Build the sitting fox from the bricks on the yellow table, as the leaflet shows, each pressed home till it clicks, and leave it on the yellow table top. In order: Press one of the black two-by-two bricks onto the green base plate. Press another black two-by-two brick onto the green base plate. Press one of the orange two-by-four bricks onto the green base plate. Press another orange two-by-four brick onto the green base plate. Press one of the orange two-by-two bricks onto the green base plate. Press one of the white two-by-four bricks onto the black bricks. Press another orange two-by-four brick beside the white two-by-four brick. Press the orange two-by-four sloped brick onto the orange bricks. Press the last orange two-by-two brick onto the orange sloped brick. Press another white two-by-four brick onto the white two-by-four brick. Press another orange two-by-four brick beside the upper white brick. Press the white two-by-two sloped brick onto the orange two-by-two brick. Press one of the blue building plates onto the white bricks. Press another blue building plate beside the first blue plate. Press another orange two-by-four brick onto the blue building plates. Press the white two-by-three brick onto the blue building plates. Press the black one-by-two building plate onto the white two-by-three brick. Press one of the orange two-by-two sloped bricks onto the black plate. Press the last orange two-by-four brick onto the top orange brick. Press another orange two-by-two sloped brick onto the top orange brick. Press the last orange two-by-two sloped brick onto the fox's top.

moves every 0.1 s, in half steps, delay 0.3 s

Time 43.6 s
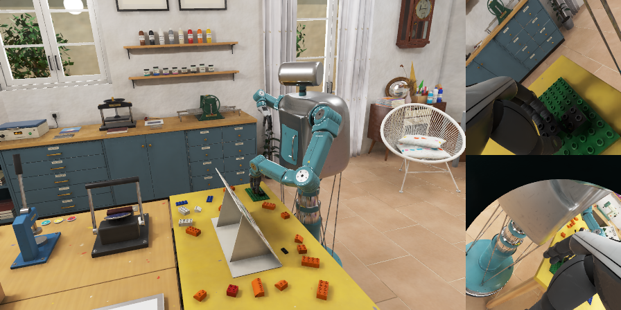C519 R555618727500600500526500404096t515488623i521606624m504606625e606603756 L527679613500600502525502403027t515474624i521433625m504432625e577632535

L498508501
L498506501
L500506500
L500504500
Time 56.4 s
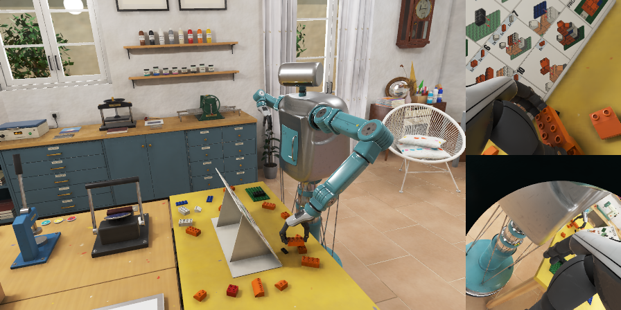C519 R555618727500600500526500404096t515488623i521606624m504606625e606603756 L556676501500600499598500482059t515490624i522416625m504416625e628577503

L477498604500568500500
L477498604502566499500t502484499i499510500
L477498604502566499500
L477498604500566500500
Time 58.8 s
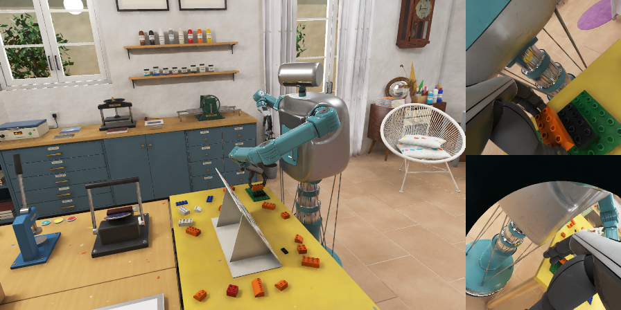C519 R555618727500600500527500404096t515488623i521606624m504606625e605603756 L529677623501600500404501473059t516489624i521416626m504416625e540608563

hold
L498504501498502501500
L497510499496502501500
L498516501
L498520501
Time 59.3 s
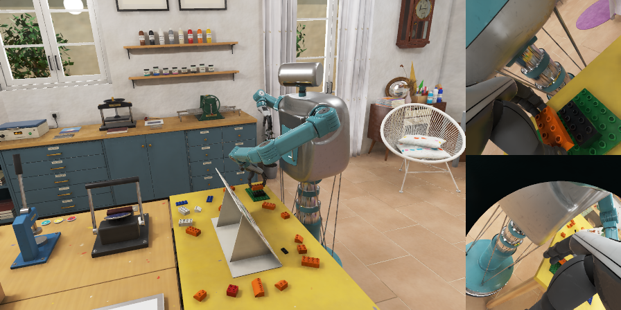C519 R555618727500600500526500404096t515488623i521606624m504606625e606603756 L529677623500600500404500473059t516489624i521416626m504416625e540608564

L499520498
L499518496
L501512497
L501508502
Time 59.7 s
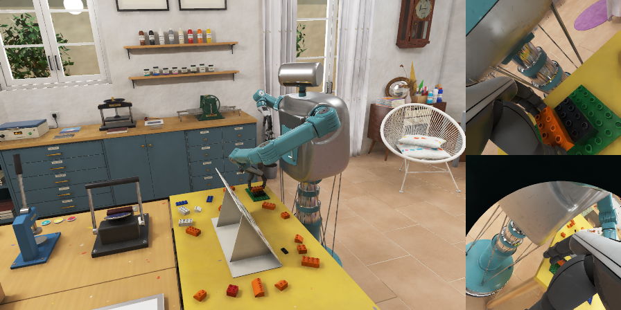C519 R555618727500600500526500404096t515488623i521606624m504606625e606603756 L529681622500600499404500474059t516489624i521416626m504416625e540609566

L501506502
L500506500
L500504500
L500504500t499485499i500510499
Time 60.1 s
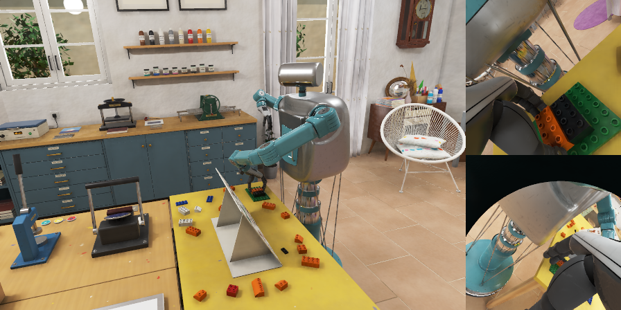C519 R555618727500600500526500404096t515488623i521606624m504606625e606603756 L529683622500600499404500473059t516489624i521416626m504416625e541610566

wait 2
L500506500t500481498i500512499m501506499
L500510500t501472495i500518498m501509499
L500516500t501470495i500519498m500510499e506514508
L500522500t501469494i499520497e510522510
L499528498e511524512
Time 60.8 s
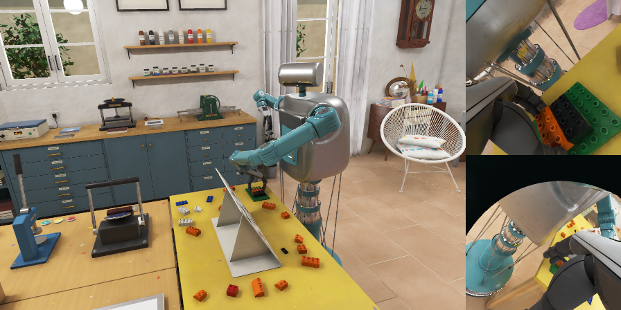C519 R555618727500600500526500404096t515488623i521606624m504606625e606603756 L529683622500600499404500473058t515490624i521416625m504416625e541611566

L501532497e511524512
L502530499e508520509
L502528499
hold
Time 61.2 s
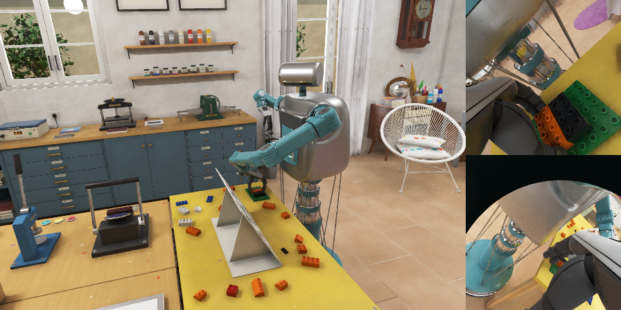C519 R555618727499600500527500404096t515488623i521606624m504606625e606603756 L529684622500600499404500473057t516489624i521416625m504416625e542613567

L497500499500500500500
hold
L498504501
R500500500 Lt503469494m501511498
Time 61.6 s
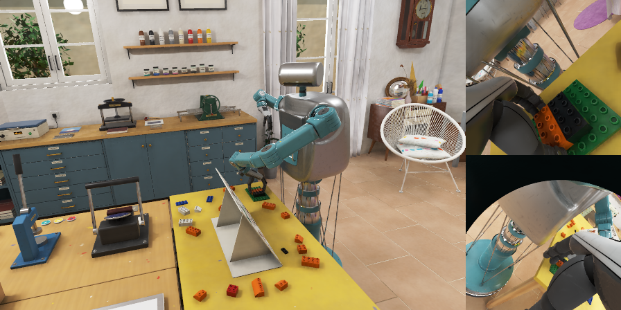C519 R555618727499600500526500404096t515488623i521606624m504606625e606603756 L529684622500600499404500474057t516489624i521417625m504416625e542614567

hold
hold
hold
Lt501479498i500513499m500507499
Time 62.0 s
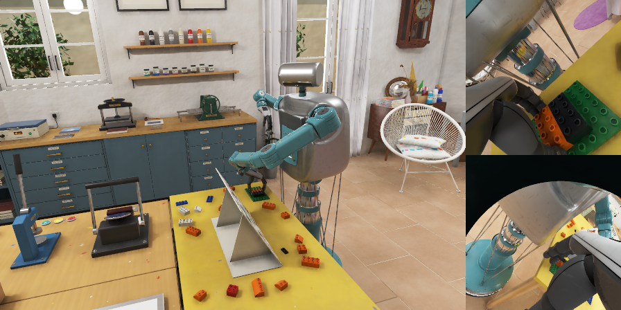C519 R555618727500600500526500404096t515488623i521606624m504606625e606603756 L528684622500600499404500474058t515489624i521417625m504416625e542614567

L500502500t500495500i500503500m500502500
Lt500501500i500499500m500499500
Lt500501500i500498500m500498500
Lt500501500i500498500m500498500
Lt500502500i500498500m500498500
Lt500507500i500494500m500494500
Lt500505500i500495500m500493500
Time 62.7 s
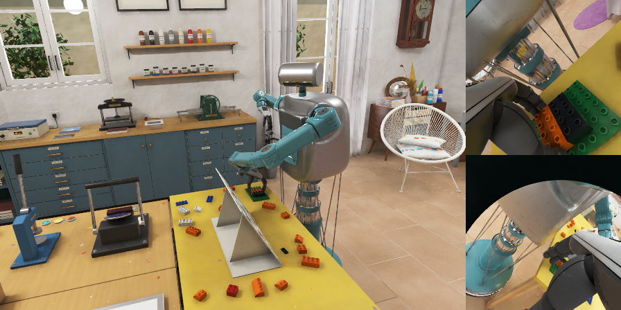C519 R555618727500600500526500404096t515488623i521606624m504606625e605603756 L528684622500600499404500474063t515492624i521414625m504414625e542614567

Lt500503500i500498500m500493500
Lm500495500
L502494499t500502500i500498500m500497500
L502470496500504500500m500501500
L507456478500512500500
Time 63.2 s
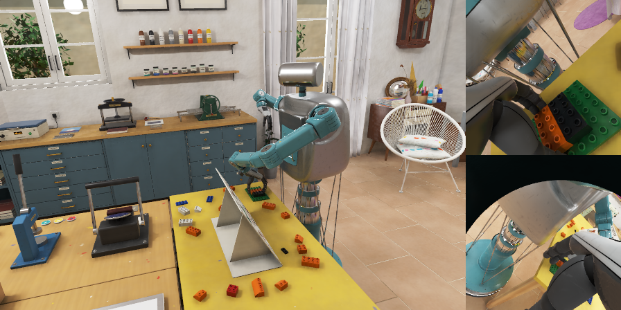C519 R555618727500600500526500404096t515488623i521606624m504606625e605603756 L528684622501600499404500474074t515497624i521410625m504407625e542614567

L518470441500532500500
L528490410502550499500e504480443
L532500395502558499500e508480438
L532500395500558500500e512480436
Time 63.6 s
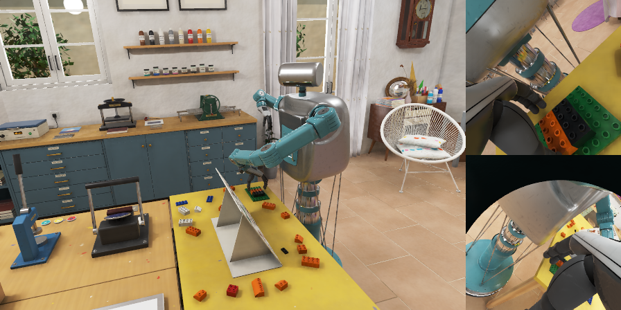C519 R555618727500600500526500404096t515488623i521606624m504606625e606603756 L530678619500600499402500480077t515499624i521408625m504407625e542611561

L533502397499558498500e514482436
L530500403499554498500
L526500421499544498500
L517500444499532498500
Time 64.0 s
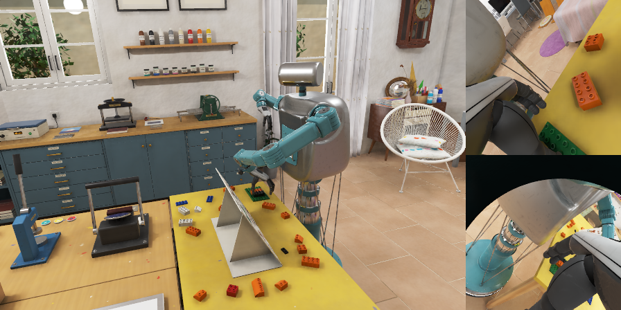C519 R555618727500600500526500404096t515488623i521606624m504606625e606603756 L536678598499600500402499521077t515499624i521408625m504407625e544607548

L508502473
L502500492500504500500
hold
hold
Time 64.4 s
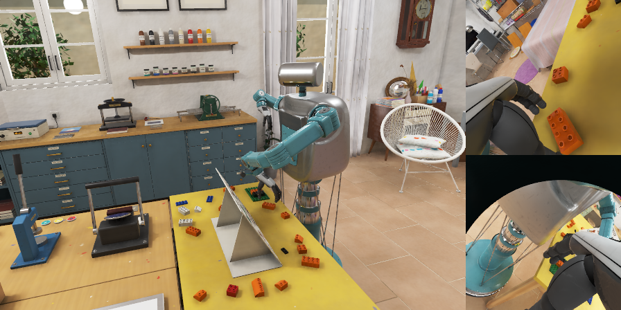C519 R555618727500600500526500404096t515488623i521606624m504606625e606603756 L541678583500600500412500548077t515499624i521408625m504407625e547604540

L500526500
L502550499t500496500i500504500m500503500
L502540499t500494500i500507500m500505500
L500514500t500494500m500505500
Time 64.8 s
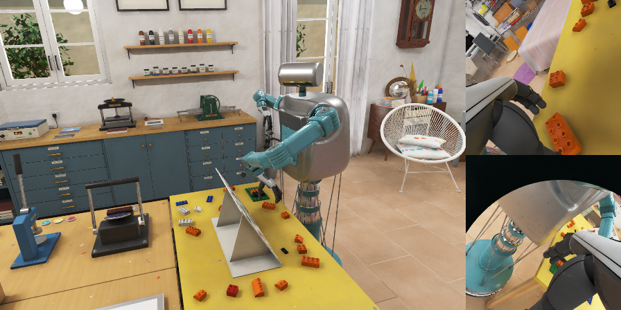C519 R555618727500600500526500404096t515488623i521606624m504606625e606603756 L541678583500600500412500548077t515499624i521408625m504407625e547605540

Lt500494500i500506500m500505500
Lt500495500i500506500m500505500
Lt500495500i500506500m500505500
L499496503t500501500i500500501m500505500
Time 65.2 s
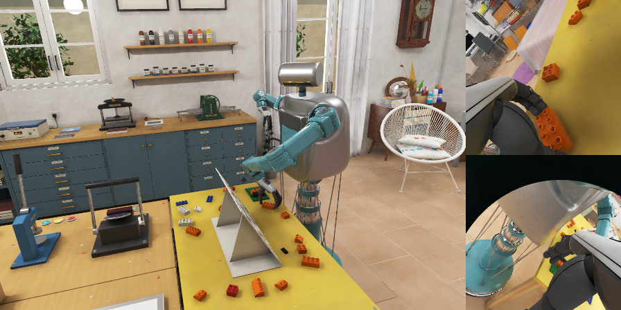C519 R555618727500600500526500404096t515488623i521606624m504606625e606603756 L541685583500600500412500548065t515493624i521414625m504412625e548608541

L496474512500494500500m500501500
L491452528500486500500t500493500i500504500
L480454565500470500500t501486499i500508499m500502499
L470470601500454500500t501482499i499511499m500504499e471502564
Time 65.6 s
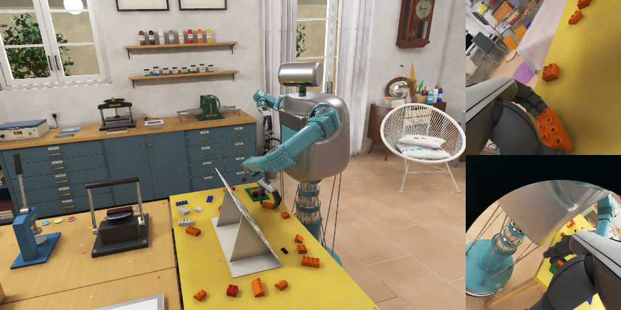C519 R555618727500600500526500404096t515488623i521606624m504606625e606603756 L541683584500600500412500547062t515493624i521416626m504417625e548607541

L464484620499444498500t501484499m500505499e471510581
L462490624500442500500t501484499i499511499m500506500e478512584
L463494626500442500500e483514585
L464496620501444502500e488512581
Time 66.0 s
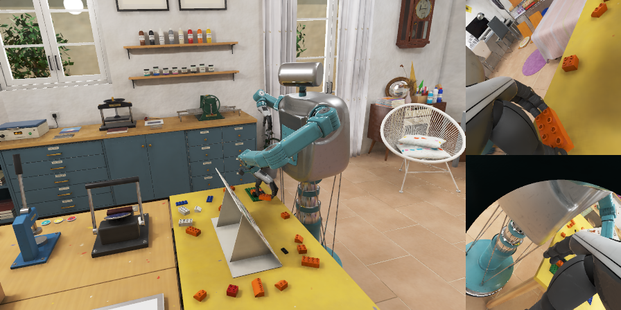C519 R555618727500600500526500404096t515488623i521606624m504606625e606603756 L536676599500600500403500524059t515490624i521417625m504416625e542607553

L471504595501456502500
L480512565501470502500
L490514534501484502500
L495506511
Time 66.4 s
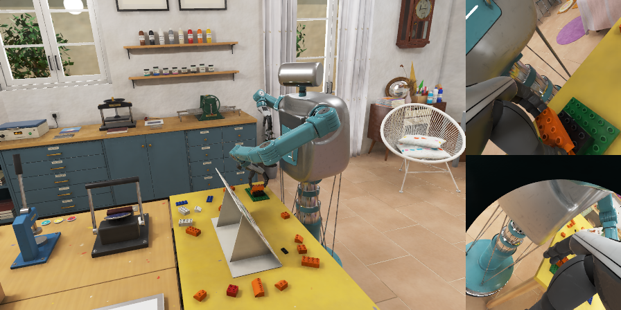C519 R555618727500600500526500404096t515488623i521606624m504606625e605603756 L528675624501600499401501484059t515491624i521417625m504417626e540610569

hold
hold
hold
L499504498
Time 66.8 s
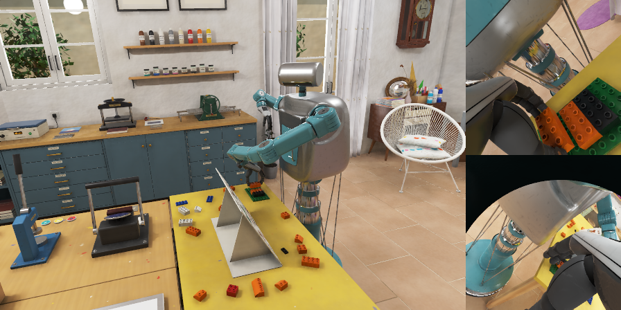C519 R555618727500600500526500404096t515488623i521606624m504606625e606603756 L527677630501600499404500474059t515491624i521417625m504417626e540611573

L499510498502502499500
L501516497
L502520499
L499520498t500484499i500511499m500505499
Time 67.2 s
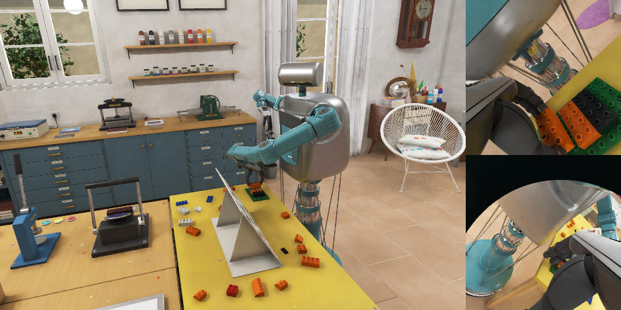C519 R555618727500600500526500404096t515488623i521606624m504606625e606603756 L526677630500600500403500474059t515491624i521417625m504417626e540611573

L499516498
L500512500e507512503
L503508501e508514502
L501506502e507510503
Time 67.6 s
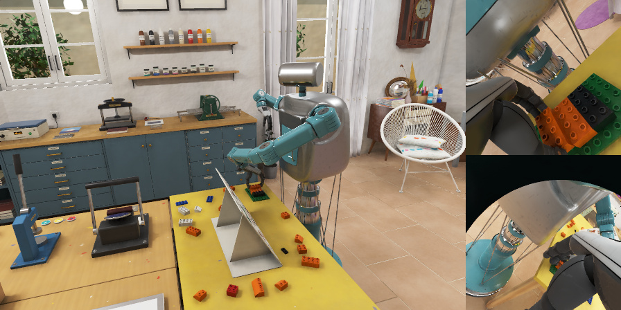C519 R555618727500600500526500404096t515488623i521606624m504606625e606603756 L526681630501600500403501475059t515491624i521417625m504417625e541613574

L500504500
L500504500
hold
hold
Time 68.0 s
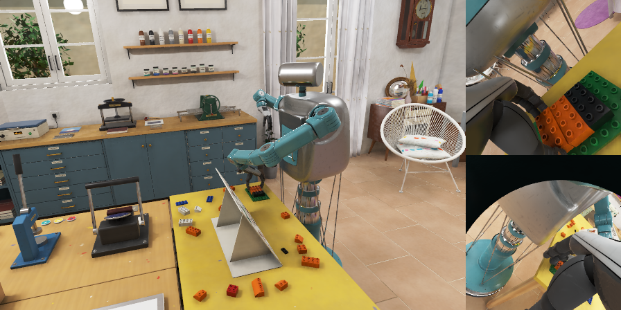C519 R555618727500600500526500404096t515488623i521606624m504606625e606603756 L527682630501600500403501475059t515491624i521417625m504417625e542615575

L500506500t500476497i500516499m500508499
L499510498t501470495i500520497m500510498
L499516498t501469495
L500522500t501469494i499521497m500511498
L499528498
L501534497t502469494
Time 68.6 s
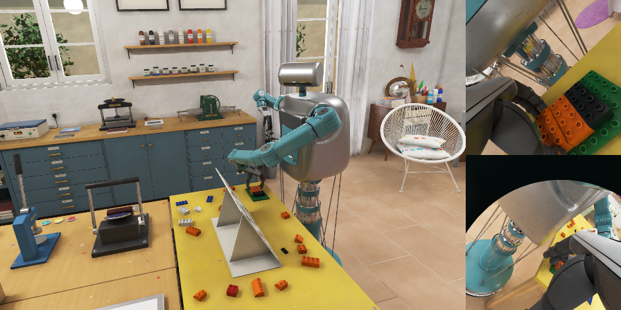C519 R555618727500600500526500404096t515488623i521606624m504606625e606603756 L527683630501600501403501475058t515490624i522418625m504417625e542615575

hold
L501528497
hold
hold
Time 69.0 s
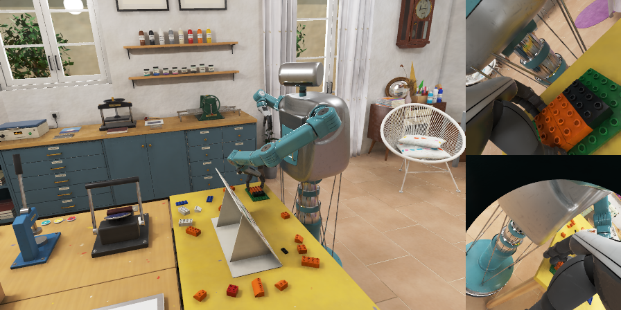C519 R555618727499600500526500404096t515488623i521606624m504606625e606603756 L527684630501600501403501475057t515490624i521418625m504418625e543616576

L499512498
L499500498t501476497i500515498m500507499
L499500498t500492500i500505500m500503500
Lt500501500i500499500m500500499
Lt500501500i500499500m500499500
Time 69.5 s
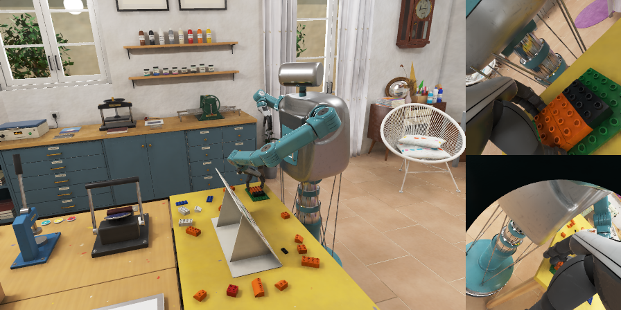C519 R555618727500600500526500404096t515488623i521606624m504606625e606603756 L527684630501600501403501475058t515490624i521418625m504417625e543616575

Lt500501500i500498500m500498500
Lt500502500i500498500m500498500
Lt500505500i500495500m500495500
Li500495500m500495500
Lt500502500m500497500
Li500499500
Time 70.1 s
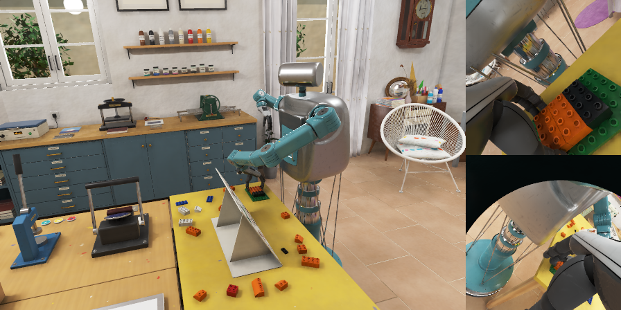C519 R555618727500600500526500404096t515488623i521606624m504606625e605603756 L526684630501600500403501475066t515495624i521414625m504414625e543616575

L502496499t500495500i500503500m500503500
L503474493500496500500t500490500i500509500m500509500
L507454483500488500500t500487500i500512500m500512500
L520464455500468500500t500495500i500502500m500501500
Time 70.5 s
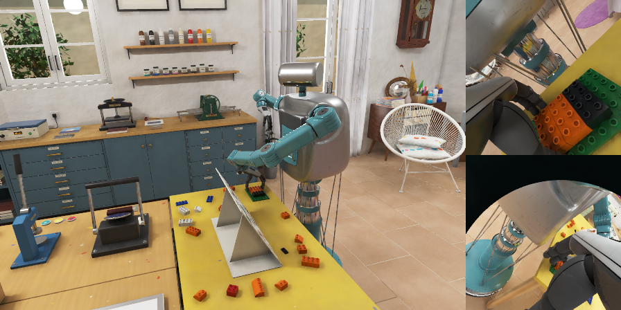C519 R555618727500600500526500404096t515488623i521606624m504606625e605603756 L527684630501600500403501475070t515496624i521411625m504411625e543616575

L533486428500448500500t501487499i500507499m500503500e532508368
L542500413500438500500t500500501i500502500
L542502410502436499500t500498500i500504500m500504500
L540502411501438497500t500496500i500503500m500501500
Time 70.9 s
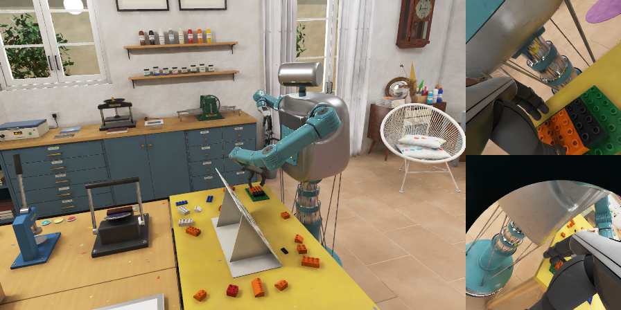C519 R555618727500600500526500404096t515488623i521606624m504606625e606603756 L530677621500600500411500455050t515484624i521420625m504418625e545615557

L542500413501438497500t501485498i499509499m501504500
L540500414500438500500t500499500i500501500m500501500
L540502411500438500500t500506500i500497500m500501500
L540502411501438497500e613464414
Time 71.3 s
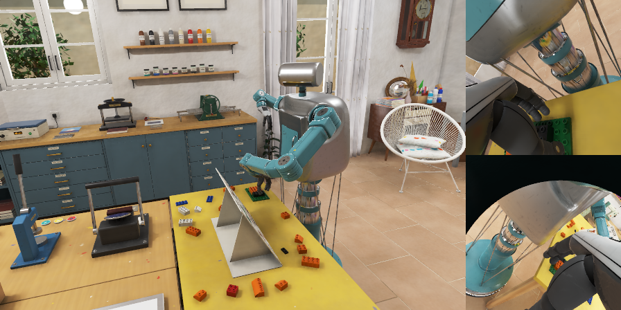C519 R555618727500600500526500404096t515488623i521606624m504606625e606603756 L539677603500600500440500420038t515477624i521426625m504422625e563616529

L540502411501438497500e614454426
L542502413500438500500
L542502413500438500500
L542500413500438500500
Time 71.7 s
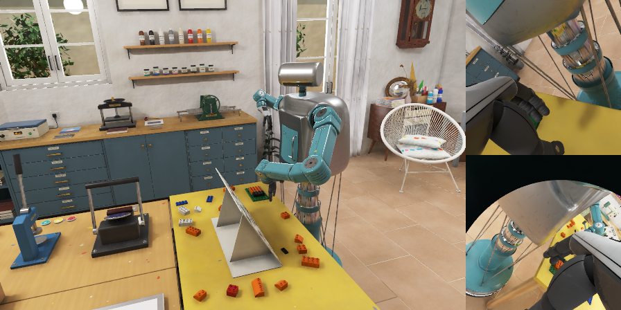C519 R555618727500600500526500404096t515488623i521606624m504606625e606603756 L548677584500600501482501402044t515483624i521424625m504423625e586609511

L538500415500440500500
L531500430500450500500
L523502450500464500500
L512502472500480500500
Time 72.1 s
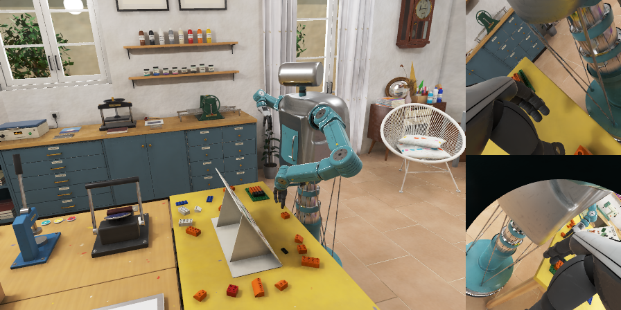C519 R555618727500600500526500404096t515488623i521606624m504606625e606603756 L556677566500600501527501404045t515483624i521423625m504423625e609597503

hold
L502500499
hold
hold
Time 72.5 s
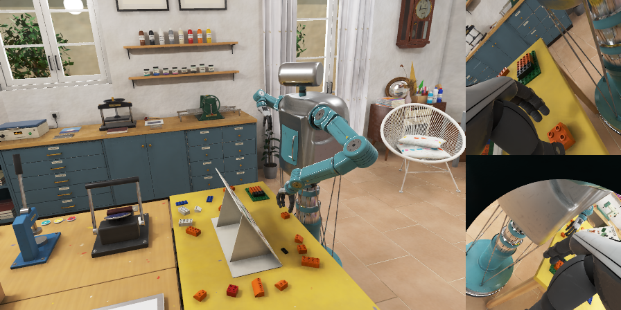C519 R555618727500600500526500404096t515488623i521606624m504606625e606603756 L559677559500600501544501410045t515483624i521423625m504423625e616590502

L500516500499500498500
L500532500
L500538500497500499500
L500530500t500497500i500502500m500502500
L499518503t500495500i500504500m500504500
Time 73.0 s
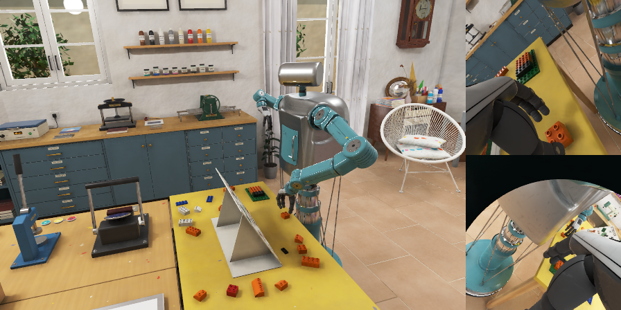C519 R555618727500600500526500404096t515488623i521606624m504606625e606603756 L560681559501600500543500410045t515483624i521423625m504423625e615592502

L500506500
Lt500496500i500504500m500504500
Lt500497500i500504500m500504500
Lm500504500
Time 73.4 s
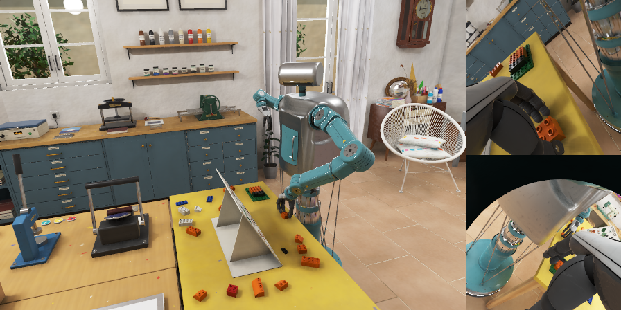C519 R555618727500600500526500404096t515488623i521606624m504606625e606603756 L559685559500600499543499410038t515479624i521427625m504427625e614595502

Lt500497500i500504500m500504500
Lt500497500m500504500
L500496500500498500500t500500501i500503500m500504500
L494474499500494500500t500499500i500501500m500499500
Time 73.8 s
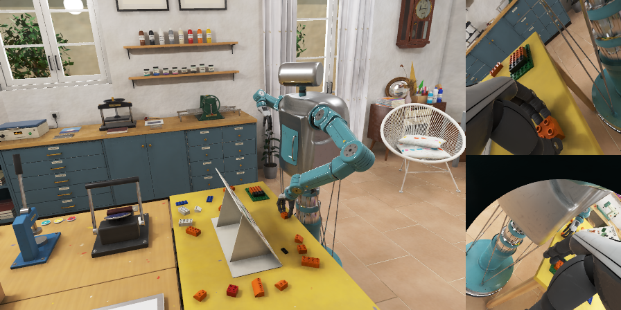C519 R555618727500600500526500404096t515488623i521606624m504606625e606603756 L560685559500600499543499410031t515477624i521431625m504431625e614595502

L488454496500484500500t500492498i500503499m500501499
L478458493500466500500t501486497i500506499m500502499
L469476490500448500500t501486497i500507498m500504499
L460484489501438502500i500509498m500506499
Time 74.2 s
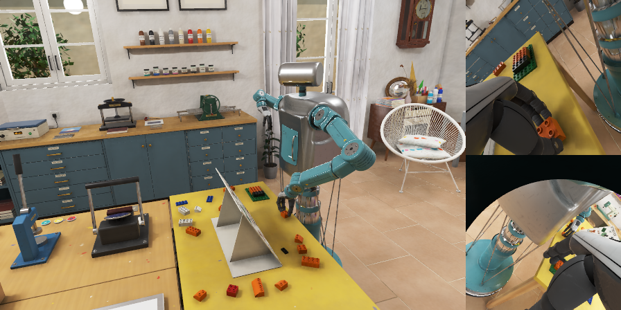C519 R555618727500600500526500404096t515488623i521606624m504606625e606603756 L558680558500600499548499412029t515476624i521432625m504432625e615592502

L459486487501436502500t501487497
L459486490501434502500i499509498
L458486488501434502500
L456486486501434502500
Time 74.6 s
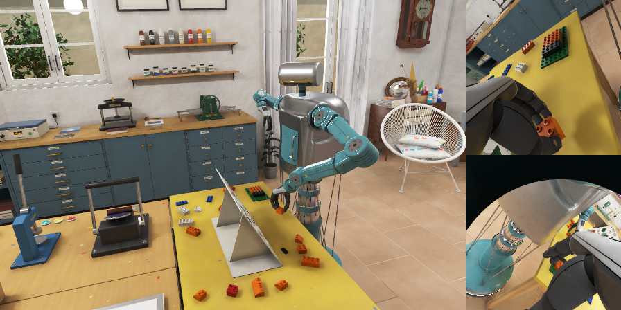C519 R555618727500600500526500404096t515488623i521606624m504606625e606603756 L551676556500600500579499439027t516474624i522433625m504432625e617591502

L459488487501438502500
L467498491500450500500
L479508495500466500500e482526505
L491510497498482501500
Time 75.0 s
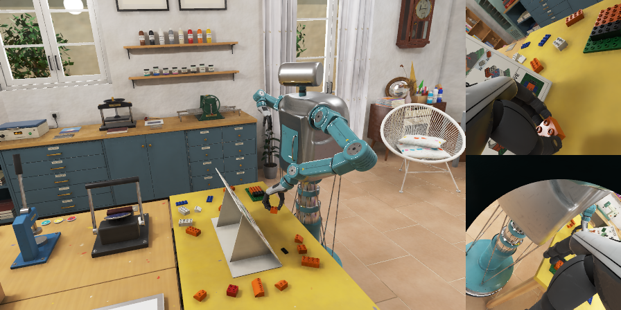C519 R555618727500600500526500404096t515488623i521606624m504606625e606603756 L542673554500600501598500480027t516474624i521433625m504433625e616596503

hold
hold
hold
hold
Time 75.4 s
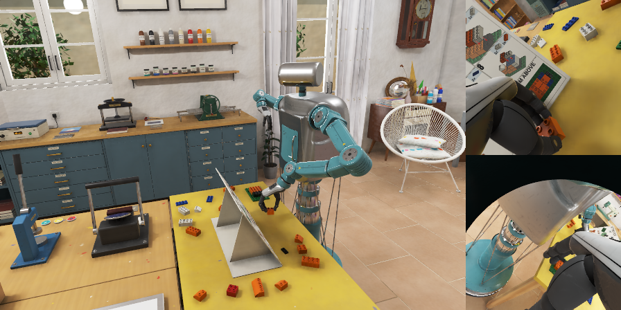C519 R555618727500600500526500404096t515488623i521606624m504606625e606603756 L539674553500600500600500496027t516474624i521433625m504433625e613600504

hold
B499500494
B497499484
B496498472
B494498461
B492498451
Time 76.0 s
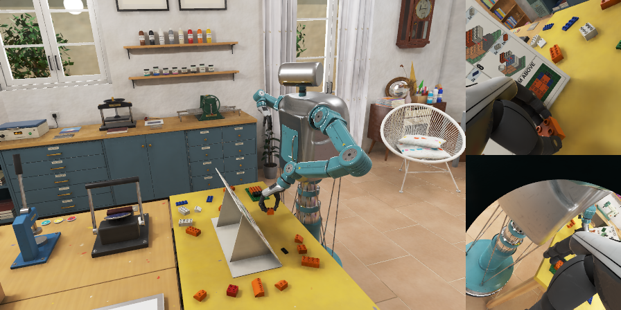C519 R556618727500600500525500403096t515488623i521606624m504606625e609603756 L539674554500600500600500495027t516474624i521433625m504433625e611600504

B491498443
B490497436
B489497430
B488497425
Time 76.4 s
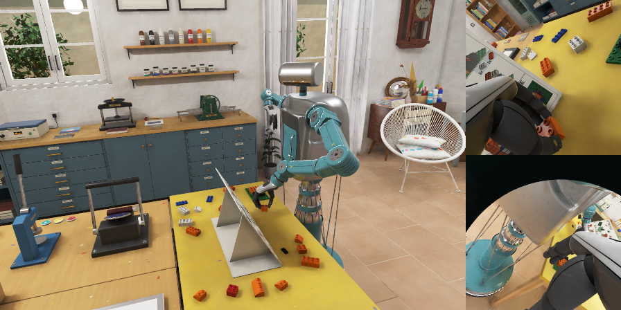C519 R571618735500600500513500401096t515488623i521606624m504606625e628603756 L531674565500600500598500482027t516474624i521433625m504433625e595600506

B488497423
B488496422
B488496424
B489497427
